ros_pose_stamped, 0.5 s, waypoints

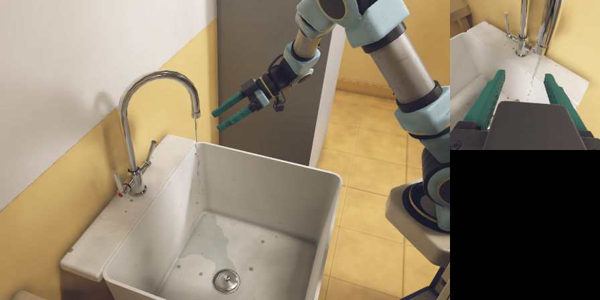R 461 -596 510, 83 -16 -54, -19 -98 0, 58. Camera 793 197 1099, -31 -71 -63, -91 41 0
pose: {position: {x: 0.4609, y: -0.5964, z: 0.5103}, orientation: {x: 0.873, y: -0.084, z: 0.479, w: 0.044}}
gripper: {position: 0.0584}

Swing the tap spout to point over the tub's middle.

pose: {position: {x: 0.5033, y: -0.6319, z: 0.5562}, orientation: {x: 0.852, y: -0.076, z: 0.516, w: 0.045}}
